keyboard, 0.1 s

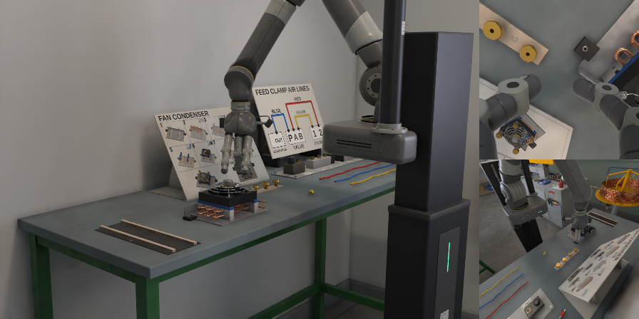R 2 354 1783, 0 100 0, -14 0 -99, 31, tips 0 -30 175, 30 119 162, 0 24 177, -30 123 158. Base. Camera 466, 0 18 98, 100 0 0

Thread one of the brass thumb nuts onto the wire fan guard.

> d1 f1 w6 q5 z4 index 0 -1 1
